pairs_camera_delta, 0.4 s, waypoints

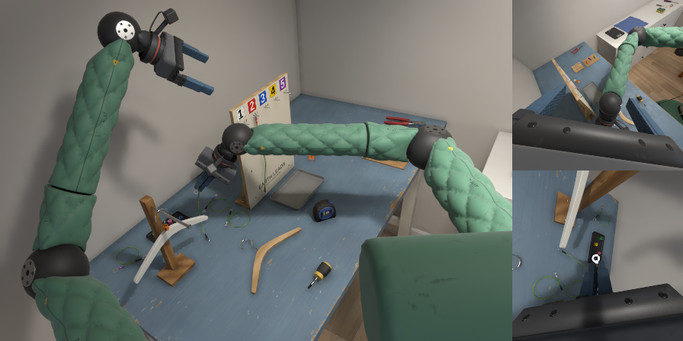R -169 47 1102, -58 63 51, -81 -54 -23, 4. L -124 -237 887, 78 24 58, 18 80 -57, 110. Base. Camera 891, -13 -79 -60

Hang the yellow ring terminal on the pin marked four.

R: position x=+49 y=-79 z=-41 rotation rx=-0.3 ry=-13.9 rz=+22.3 grip=-4 | L: position x=+1 y=+0 z=+0 | base forward=+0 left=+0 turn_left=+0.0
